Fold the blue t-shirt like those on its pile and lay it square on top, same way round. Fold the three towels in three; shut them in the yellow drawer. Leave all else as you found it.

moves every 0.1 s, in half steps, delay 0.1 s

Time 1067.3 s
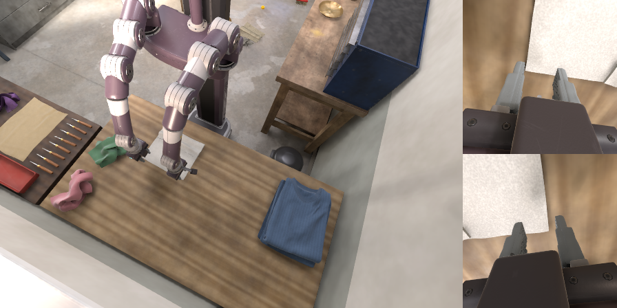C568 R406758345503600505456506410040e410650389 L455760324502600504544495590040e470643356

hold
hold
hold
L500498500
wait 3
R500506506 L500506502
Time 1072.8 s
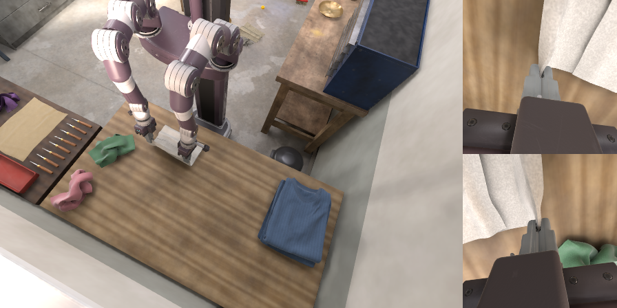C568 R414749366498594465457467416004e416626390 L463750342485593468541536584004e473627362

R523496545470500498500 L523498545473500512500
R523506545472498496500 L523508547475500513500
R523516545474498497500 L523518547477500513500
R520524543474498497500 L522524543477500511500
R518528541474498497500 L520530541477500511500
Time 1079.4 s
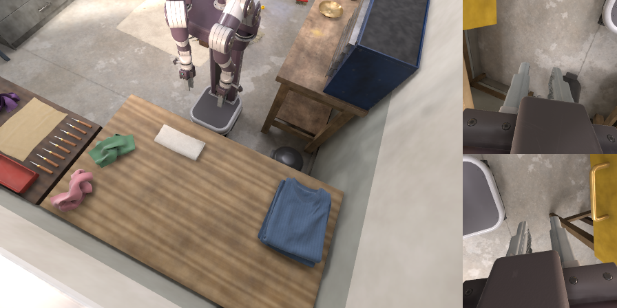C568 R455766460503594466455471416028e456646458 L504767435485594469542534584028e502648431

hold
hold
L500500502
R500500502500500500506 L500500502500500500519
R498502500498500502500 L498496498502496502500
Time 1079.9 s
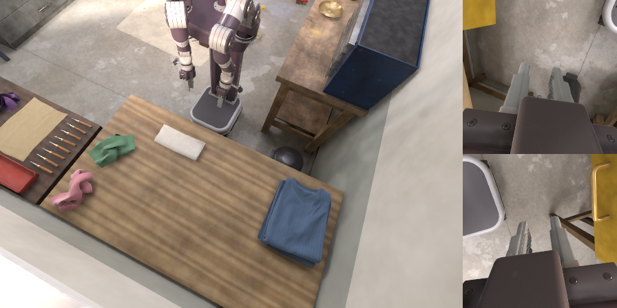C568 R455766460503594466455471416034e456646458 L504767435485594469542534584030e502648431

R496504494 L495492490504488502500
R493508488496500504500 L489488479506480504500
R487512485492502506500 L484486471508472506500
R487512483492502508500 L484484467508468508500
R487512481492502508500 L484482467508468508500
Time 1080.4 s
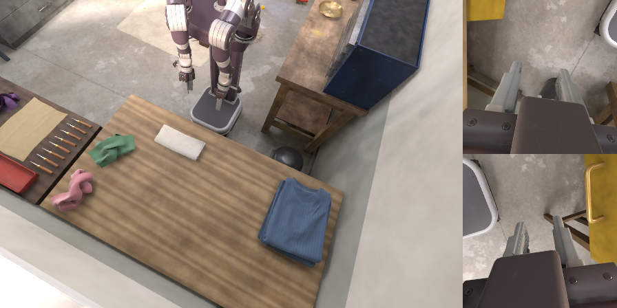C568 R452768456499592461456465417034e456650457 L501764429486595472521531593047e502642431

R489512483492502508500 L484482467508468506500
R487512481492500508500 L484482467510468507500
R487514483492500508500 L482482467510468507500
R487514481491502510500 L482482467508468506500
R489512483491502510500 L484482467508468506500
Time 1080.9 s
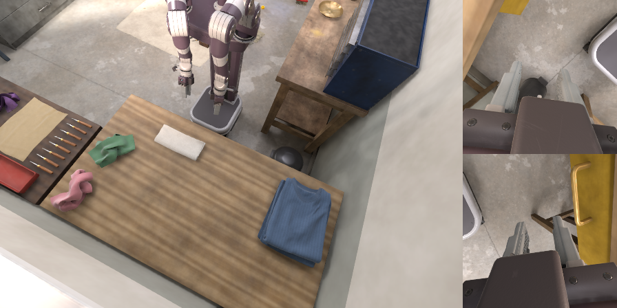C568 R449773450492589455458456421034e457656457 L496760419488596476489523597047e502635431

R489512483492502508500 L484482465508468506500
R487512483494502508500 L484482467508468506500
R487512481494502508500 L484482467508468506500
R487514481492500508500 L484484467508468504500
R487514483492500508500 L484484467506468504500
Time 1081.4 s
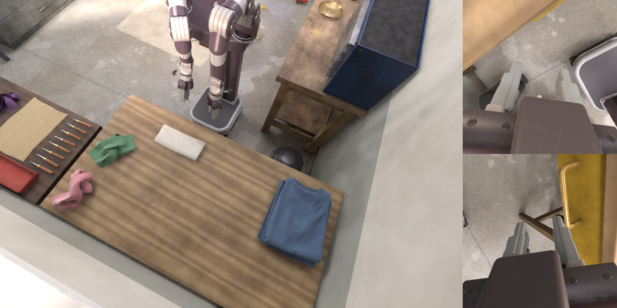C568 R446777444485584449460447425034e457662456 L492755409490597480458514590047e502631431

R487512483493502510500 L482482467506468504500
R489512481493502510500 L482482469508468504500
R489512481494502508500 L484482469508468504500
R487512481492502508500 L484482467506466504500
R487512483494502508500 L482482467506466504500
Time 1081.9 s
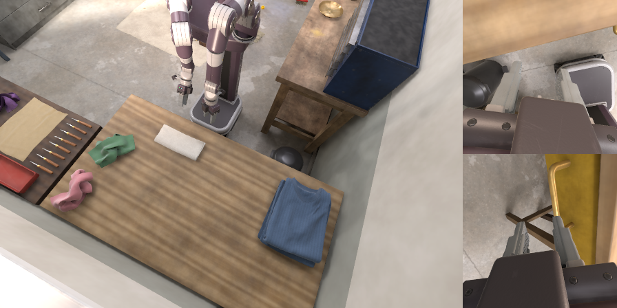C568 R442781439478580444464440429034e458668456 L487751400492598483431507572047e502629431

R489512483494502508500 L482482467506468504500
R489512483493502510500 L484482467506468502500
R487512483493502510500 L484482467506468502500
R489510485494500506500 L488486473506472502500
R493508490496500504500 L489488481504480502500
